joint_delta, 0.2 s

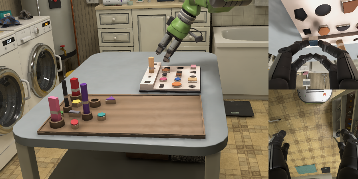R joints -29 -39 91 58 123 143 62, 389 -28 127, 0 0 -100, 0 100 0, 126, tips 18 -74 147, 18 74 147, -18 74 147, -18 -74 147. L joints 22 33 32 23 -3 -90 6, 611 545 72, 2 53 -85, -100 6 1, 17, tips 19 17 147, 18 -16 147, -18 -7 144, -18 7 144. Torso joints 785. Base. Camera -523 235 401, 87 33 -37, 34 -94 -5

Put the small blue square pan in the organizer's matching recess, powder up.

R500499501500500501499500 L498604382449463577510485t500493498i500510497m500501500r500499500 B500500500
